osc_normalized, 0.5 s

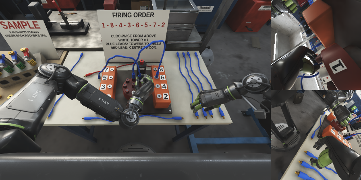R 309 -321 911, 1 -1 -100, 0 100 -1, 40, tips 15 19 124, 24 74 125, 6 74 125, -10 40 66, -21 39 59. L 437 -27 998, 96 26 -9, -27 96 -4, 9, tips 14 -33 124, 22 -57 125, 6 -57 125, -10 -43 56, -22 -42 51. Base. Head 0 57. Camera 92 -2 1429, 54 0 -84, 0 -100 0

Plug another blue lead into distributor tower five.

[0.000, 0.000, 0.000, 0.000, 0.000, 0.000, 0.16, 0.000, 0.000, 0.000, 0.000, 0.000, 0.000, 0.000, 0.000, 0.000, 0.000, 0.000, 0.000, 0.000, 0.000, 0.000, 0.000, 0.000, 0.000, 0.000, 0.000, 0.000, 0.51, -0.004, 0.113, 0.028, 0.007, -0.083, 0.014, 0.002, -0.095, 0.019, 0.002, 0.013, 0.030, 0.001, 0.013, 0.023, 0.000, 0.000, 0.000, 0.000, 0.000]
